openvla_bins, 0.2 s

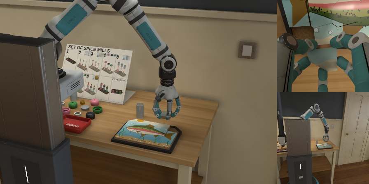R 125 102 1523, 0 92 40, -19 -39 90, 46, tips 0 -28 146, 31 -10 146, 19 26 147, -20 27 146, -29 -9 146. Base. Camera 781, -1 -92 -40

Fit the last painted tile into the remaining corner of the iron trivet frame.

148 151 117 128 128 128 50 128 128 128 128 128 128 128 128 128 128 128 128 128 128 128 128 128 128
